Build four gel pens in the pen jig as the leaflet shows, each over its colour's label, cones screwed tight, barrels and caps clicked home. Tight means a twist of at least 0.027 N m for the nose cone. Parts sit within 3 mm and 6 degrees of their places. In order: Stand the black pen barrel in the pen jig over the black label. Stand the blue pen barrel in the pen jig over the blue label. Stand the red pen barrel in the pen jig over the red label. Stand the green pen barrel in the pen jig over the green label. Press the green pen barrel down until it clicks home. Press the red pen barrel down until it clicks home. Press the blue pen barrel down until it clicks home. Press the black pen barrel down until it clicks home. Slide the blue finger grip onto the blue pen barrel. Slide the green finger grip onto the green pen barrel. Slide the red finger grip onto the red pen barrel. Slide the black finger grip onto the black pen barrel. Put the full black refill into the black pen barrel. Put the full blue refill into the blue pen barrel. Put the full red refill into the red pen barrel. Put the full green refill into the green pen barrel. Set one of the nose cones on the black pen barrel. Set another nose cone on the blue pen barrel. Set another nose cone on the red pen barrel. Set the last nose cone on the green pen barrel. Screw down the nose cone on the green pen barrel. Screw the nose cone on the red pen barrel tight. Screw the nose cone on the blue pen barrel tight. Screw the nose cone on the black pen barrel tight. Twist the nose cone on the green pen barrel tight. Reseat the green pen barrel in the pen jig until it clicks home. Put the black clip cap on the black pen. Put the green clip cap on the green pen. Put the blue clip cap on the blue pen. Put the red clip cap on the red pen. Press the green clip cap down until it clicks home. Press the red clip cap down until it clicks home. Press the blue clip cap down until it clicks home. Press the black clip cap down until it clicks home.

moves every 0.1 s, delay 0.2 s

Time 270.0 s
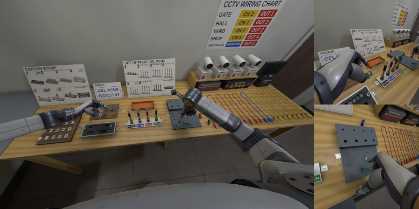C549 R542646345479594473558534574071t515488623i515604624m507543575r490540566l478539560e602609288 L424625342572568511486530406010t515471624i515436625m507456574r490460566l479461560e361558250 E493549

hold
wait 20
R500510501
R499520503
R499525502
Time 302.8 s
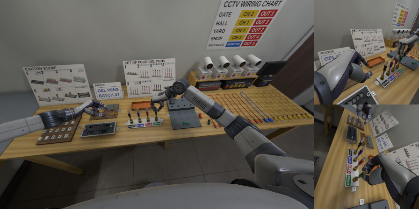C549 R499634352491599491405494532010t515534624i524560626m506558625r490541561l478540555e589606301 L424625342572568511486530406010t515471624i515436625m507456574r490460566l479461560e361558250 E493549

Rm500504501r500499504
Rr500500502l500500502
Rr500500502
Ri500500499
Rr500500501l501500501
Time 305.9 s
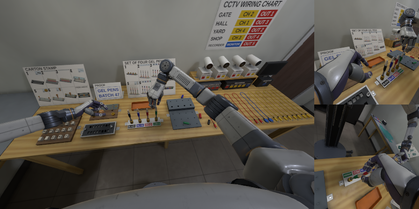C549 R499624352496600496442494419019t515530624i524564625m506564625r490540566l479539559e566591318 L424625342572568511486530406010t515471624i515436625m507456574r490460566l479461560e361558250 E493549

R500500500501481500500e488481508
R499500500502481499500e488481507
R499500500502480499500e487481506
R500500500501480500500e486482506
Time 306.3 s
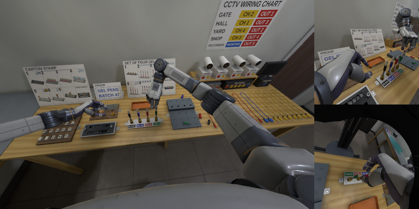C549 R498624352497600497468496405019t515530624i524564625m506564625r490540566l479539559e560582322 L424625342572568511486530406010t515471624i515436625m507456574r490460566l479461560e361558250 E493549

R500500500501480500500e486483505
R500500500501481499500e486484504
R499499499501481499500e486484503
R500499500501481499500e486484503
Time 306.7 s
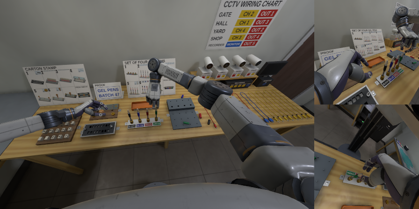C549 R498624352497600498493498400019t515530624i524564625m506564625r490540566l479539559e556576323 L424625342572568511486530406010t515471624i515436625m507456574r490460566l479461560e361558250 E493549

R500500500501480499500e488484501
R500501500501481499500e487485502
R499500500501481500500e488485502
R499499500501483500500e491485501
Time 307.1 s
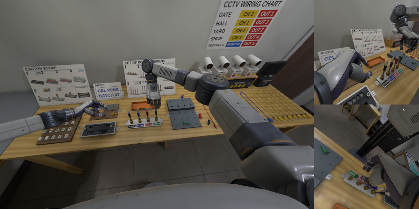C549 R499624352499600499520499402019t515530624i524564625m506564625r490540566l479539559e550570324 L424625342572568511486530406010t515471624i515436625m507456574r490460566l479461560e361558250 E493549

R499499500501488499500
R499499500500494499500
hold
hold
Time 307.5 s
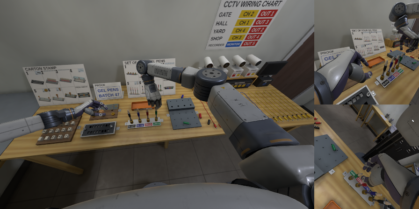C549 R498624352500600500540500408019t515530624i524564625m506564625r490540566l479539559e546565325 L424625342572568511486530406010t515471624i515436625m507456574r490460566l479461560e361558250 E493549

hold
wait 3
R501510500
R501518500
R500521500
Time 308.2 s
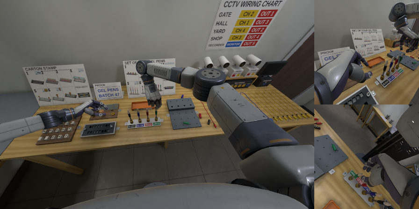C549 R498624352500600500540500409019t515530624i524564625m506564625r490540566l479539559e546565325 L424625342572568511486530406010t515471624i515436625m507456574r490460566l479461560e361558250 E493549

R499516501e497505498
R500514500e497504499
R500512500e498503499
Re499503499
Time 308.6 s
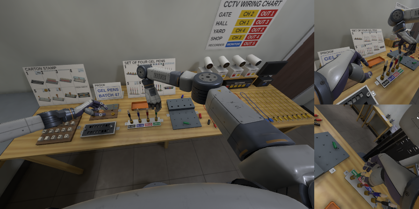C549 R498631352500600500540500409019t515530624i524564625m506564625r490540566l479539559e545568324 L424625342572568511486530406010t515471624i515436625m507456574r490460566l479461560e361558249 E493549

R500502500
hold
hold
hold
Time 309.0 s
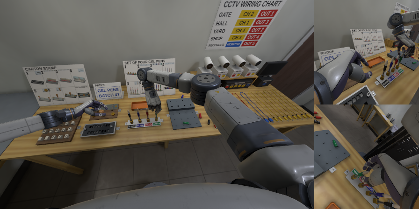C549 R498634352500600500540500409019t515530624i524564625m506564625r490540566l479539559e544569324 L424625342572568511486530406010t515471624i515436625m507456574r490460566l479461560e361558250 E493549

Rt500505500i500496500m500495500
hold
Rt500505500i500496500m500495500
Rt500505500i500496500m500495500
Rt500505500i500496500m500495500
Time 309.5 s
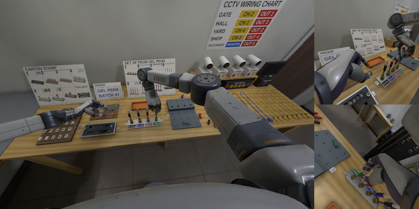C549 R498634352500600500540500409012t515533624i524561625m506560625r490540566l479539559e544569324 L424625342572568511486530406010t515471624i515436625m507456574r490460566l479461560e361558250 E493549

Rt500503500i500496500m500495500
Rt500502499i500499500m500499499
Rt500506498i499499499m500498498
Rt501511496i499497498m500496497r500500497l500500498
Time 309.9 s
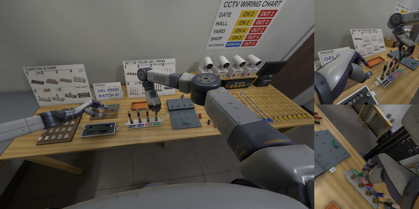C549 R498634352500600500540500409005t515536625i524557626m506556626r490540566l479539559e544569324 L424625342572568511486530406010t515471624i515436625m507456574r490460566l479461560e361558250 E493549

Rt501513495i499495498m500494497l501500497
Rt501512496r500500497
R500501500r500500497l501501497
R500501500501512500500r500500497
R501501500501534501500r500500497l500500498
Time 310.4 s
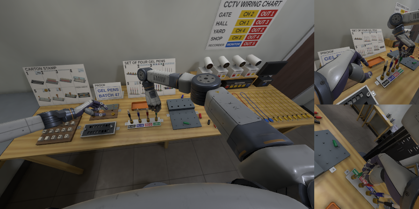C549 R498634352500600500540500408003t516538624i524557625m506556625r490540563l479539557e544569324 L424625342572568511486530406010t515471624i515436625m507456574r490460566l479461560e361558250 E493549

R502501501500550501500r500500497l500500498e538508501
R502501500499557501500
R501500500500558500500r500501498l500501498e554507497
R501500500500558500500
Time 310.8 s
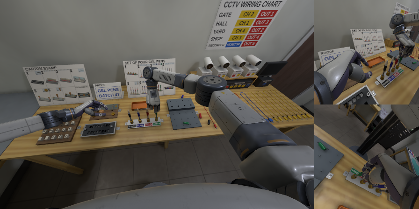C549 R498634353500600501503501400003t516538624i524557625m506556625r490540559l479540554e552571324 L424625342572568511487530406010t515471624i515436625m507456574r490460566l479461560e361558250 E493549

R501501499500557501500e560502489
R501500499500558502500t500510497r499501499l500501499
R501500499500555502500
R500500499500551501500e543489485
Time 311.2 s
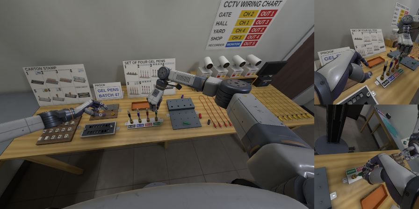C549 R499634353501600501429501429003t516539624i524557625m506556625r490541557l479541552e574573322 L424625342572568511487530406010t515471624i515436625m507456574r490460566l479461560e361558250 E493549

R500501500500547501500r500502499e531479490
R500500500501541501500
R500500499501535501500
R499500499500533500500e505474500
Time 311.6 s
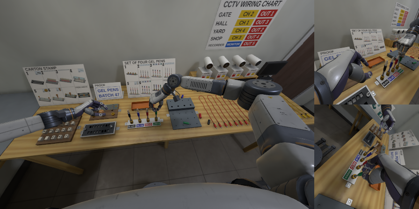C549 R499634353500600500400500501003t515538624i524557625m506556625r490542556l478542551e593567316 L424625342572568511486530406010t515471624i515436625m507456574r490460566l479461560e361558250 E493549

R500500500499532500500
R499500499500532500500
R500501499500532501500
R499501500500534501500
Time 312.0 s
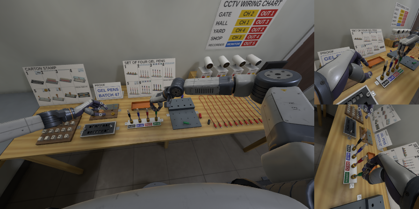C549 R499634352501600500409501541003t515538624i524557625m506556625r490543556l478542551e594559316 L424624342572568511486530406010t515471624i515436625m507456574r490460566l479461560e361558250 E493549

R500501500500541500500
R499500500500549500500e477516509
R499500501500555500500
R498500501500557500500
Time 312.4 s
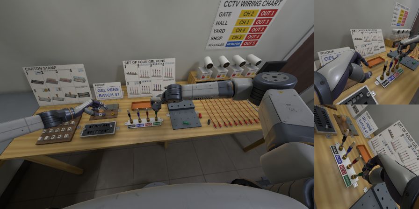C549 R499634352500600500439500579003t515538624i524556625m506556625r490543556l478542551e593564316 L424624342572568511486530406010t515471624i515436625m507456574r490460566l479461560e361558250 E493549

R499500501500558499500e453518513
R499500501500557499500
R499500500500557499500t502511496m499495498e447510509
R499501500499556499500e450496508
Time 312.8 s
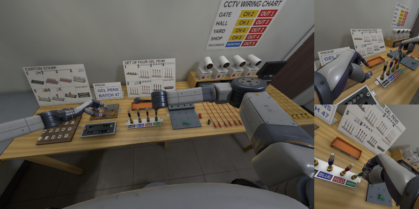C549 R499634352499600500512500599003t515538624i524556625m506556625r490543556l478542551e578571321 L424625342572568511486530406010t515471624i515436625m507456574r490460566l479461560e361558250 E493549

R500500500499540499500e463489506
R500500500499518499500
hold
hold
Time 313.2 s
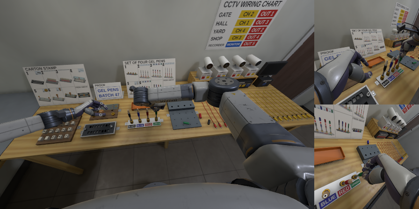C549 R498634352499600501575500567002t515538624i524556625m506555625r490543556l478542551e561572324 L424625342572568511486530406010t515471624i515436625m507456574r490460566l479461560e361558250 E493549

hold
Rt500507498i499497499m500498499
Rt500501500i500499500m500499500
Rt500498500i500502500m500502500
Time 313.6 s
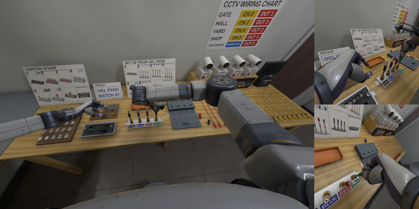C549 R498634352499600500577500564002t516538624i524556625m506555625r490543556l478542551e559572324 L424625342572568511486530406010t515471624i515436625m507456574r490460566l479461560e361558250 E493549

Rt500497500i500504500m500504500
Rt500495500i500506500m500506500r500499501l500499501
Rt500495499i500505500m500506500r500499502l500500503
Rt500497499i500502500r500498506l500499504
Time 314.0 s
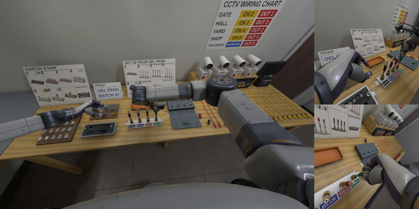C549 R498634352500600500577500564009t515535625i524559625m506558625r490543556l478542551e559572324 L424625342572568511486530406010t515471624i515436625m507456574r490460566l479461560e361558250 E493549

Rt500498500m501501500r500499504
R500500500500492500500l501498504e502487502
R500500501500471500500r500498503e517476502
R501499501500453500500r500498503l501499503
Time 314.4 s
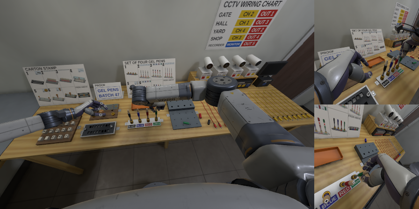C549 R498634352500600500576500565017t515531624i524562625m506563625r490541561l478540555e560570324 L424625342572568511486530406010t515471624i515436625m507456574r490460566l479461560e361558250 E493549

R502500499500445500500r500499503
R502500499500443500500l500500502
R501500500500443500500r500501501l500500501e550487488
R501500500500442501500r500501501
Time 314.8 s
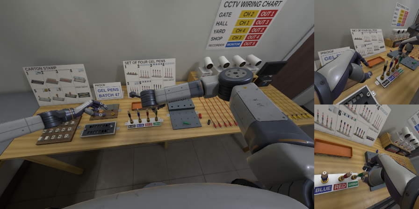C549 R498634352500600500523500597017t515530624i524562625m507562625r490539565l479539559e575562323 L424625342572568511486530406010t515471624i515436625m507456574r490460566l479461560e361558250 E493549

R500499500500444501500e538484487
R501499500500448501500
R500499501500458501500e513478494
R500500501500467501500
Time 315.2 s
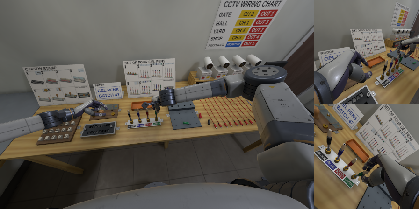C549 R499635352501600500447501585017t515530624i524562625m507562625r490540566l479539560e590556318 L424625342572568511486530406010t515471624i515436625m507456574r490460566l479461560e361558250 E493549

R500499501500472501500
R500500501500473501500
R500499502500474501500
R500500501501475500500e505518499
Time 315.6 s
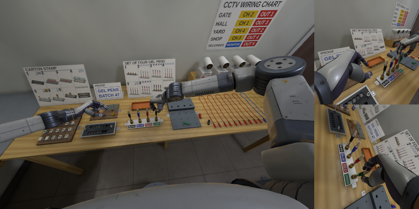C549 R499635352500600500414500551017t515530624i524562625m507562625r490540566l479539560e590549317 L424626342572568511486530406010t515471624i515436625m507456574r490460566l479461560e361558250 E493549

R500500500500475500500
R501501500500474500500
R500499501500471500500
R500500500500463500500
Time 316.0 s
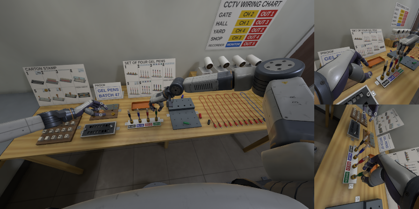C549 R499634352500600500402500518017t515530624i524562625m507562625r490540566l479539560e591557317 L424625342572568511486530406010t515471624i515436625m507456574r490460566l479461560e361558250 E493549

R499500500500456500500e477523508
R499501500500450500500
R499500501500446500500e452511515
R499501501500443500500
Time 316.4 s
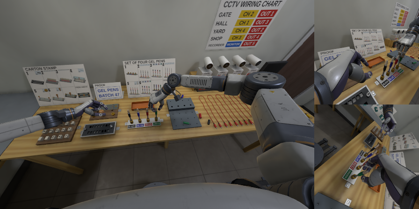C549 R499634352500600500406500466017t515530624i524562625m507562625r490540566l479539560e583567320 L424625342572568511486530406010t515471624i515436625m507456574r490460566l479461560e361558250 E493549

R498500501501442499500
R499500500501442499500e439498508
R499500500501442499500
R500500500501442498500
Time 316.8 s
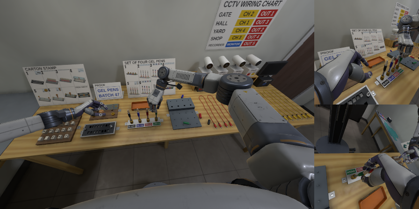C549 R498634352499600500458500409017t515530624i524562625m507562625r490540566l479539560e561569324 L424625342572568511486530406010t515471624i515436625m507456574r490460566l479461560e361558250 E493549

R499500500501445498500e456493498
R500499501501463498500
hold
hold
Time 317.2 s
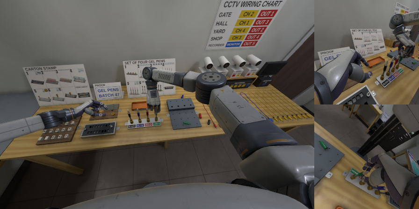C549 R498634352498600499533500406017t515530624i524562625m507562625r490540566l479539560e545567324 L424625342572568511486530406010t515471624i515436625m507456574r490460566l479461560e361558250 E493549

hold
hold
hold
Rt500505500i500496500m500496500
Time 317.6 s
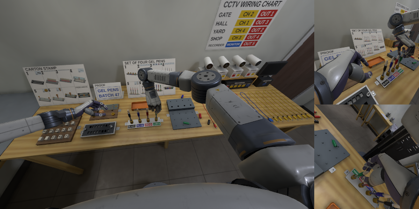C549 R498634352500600500539500408017t515530624i524562625m507562625r490540566l479539560e544567324 L424625342572568511486530406010t515471624i515436625m507456574r490460566l479461560e361558250 E493549

R500500500500499500500
Rt500505500i500496500m500496500
Rt500504500i500496500m500496500
Rt500504500i500496500m500496500
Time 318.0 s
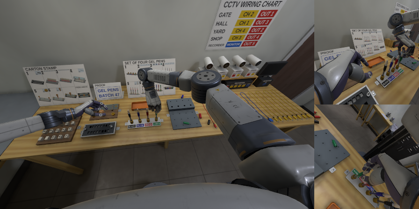C549 R498634352500600500539500408011t515534624i524559625m507559625r490540566l479539560e544567324 L424625342572568511486530406010t515471624i515436625m507456574r490460566l479461560e361558250 E493549

Rt499500500i500495500m500501500
Rt500502499i499500500m500499500
Rt500507498i499499499m499497499r500500499l500500499
Rt501510497i499498498m499495498r500500497l501500497
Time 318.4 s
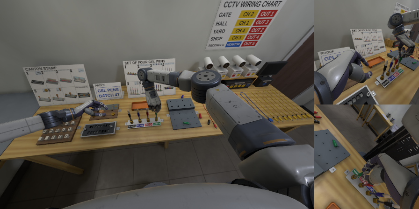C549 R498634352500600500540500408006t515535625i524555626m507558625r490540566l479539560e544566324 L424625342572568511486530406010t515471624i515436625m507456574r490460566l479461560e361558250 E493549

Ri499496498
R500500500500503500500t501508498i499496499r500500497l501501497
R500500500500520500500r500500497
R501501500500541500500r500500497l500500498e527504502
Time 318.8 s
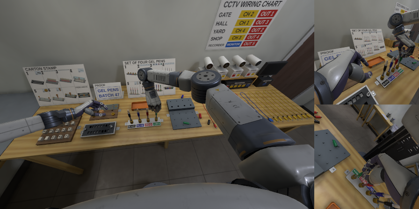C549 R498634352500600500540500408004t515538624i524556625m506556625r490540563l479539557e544567324 L424625342572568511486530406010t515471624i515436625m507456574r490460566l479461560e361558250 E493549

R502501501500554500500r500500497l500500498
R501500501500557501500
R501500500500558501500t500509497i499495499r500501498l500501498e559502496
R501500499500558501500t500510496i499494498m500495498l500501498
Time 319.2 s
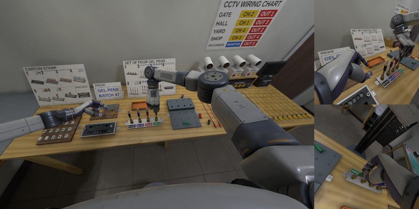C549 R499634353500600500494501400003t515538624i524556625m506556625r490540560l479540554e553568325 L424625342572568511486530406010t515471624i515436625m507456574r490460566l479461560e361558250 E493549

R501500500500557501500r500501498e559495489
R501501500500558501500l500501499
R501500500500554501500i499496498r499501499l500501499e545486487
R500500499501549501500t502510497e534476489
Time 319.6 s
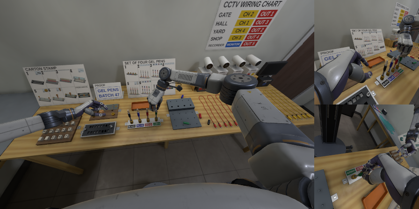C549 R499634353501600500424501435003t515538624i524555625m506556625r490541557l478541552e576568322 L424625342572568511486530406010t515471624i515436625m507456574r490460566l479461560e361558250 E493549

R500500500501542501500
R500500500500533501500r500502499e510472496
R500500500500526501500
R500500500500523500500t501508498
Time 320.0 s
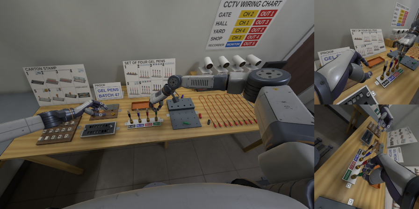C549 R499634352500600500400500505003t515538624i524555625m506556625r490542556l478542551e591557318 L424625342572568511486530406010t515471624i515436625m507456574r490460566l479461560e361558250 E493549

R499500500500522500500t501506498i499497499m500497499e488466502
R499500500500522500500t501507498
R500500500500522500500e488475501
R500500499499522500500
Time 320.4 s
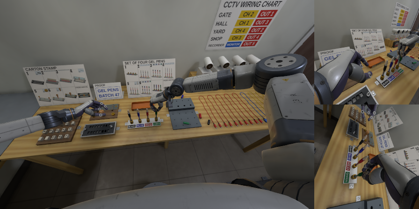C549 R499635352500600500406500533003t515538624i524555625m506556625r490543556l478542551e589548318 L424625342572568511486530406010t515471624i515436625m507456574r490460566l479461560e361558250 E493549

R500500500500522500500
R500501501500522500500
R500501501500523500500
R500501500500534500500e495518504
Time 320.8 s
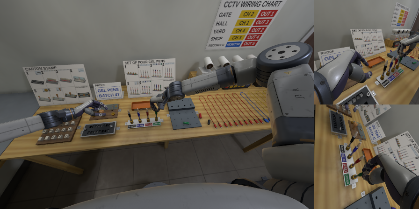C549 R499634352500600500422500563004t515537624i524555625m506557625r490543556l478542551e588546318 L424625342572568511486530406010t515471624i515436625m507456574r490460566l479461560e361558250 E493549

R500500500500547500500
R499500500500555500500e470517512
R499500501500558500500t501509497i499496499m500495498
R499500501500558500500t501510497e452513513
